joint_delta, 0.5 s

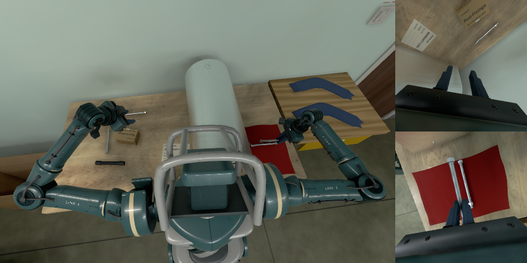R joints 83 100 -81 115 -72 87 -72, 309 -420 894, 0 29 -96, 100 -6 -2, 8. L joints 129 77 -94 123 104 -82 -13, 407 275 1088, 50 -24 -83, 80 50 33, 40. Torso joints 304. Base. Camera -54 28 1728, 48 -5 -87, -11 -99 -1

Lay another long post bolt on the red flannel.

R485501487513471471485492 L389549435358448445629500 B500500500
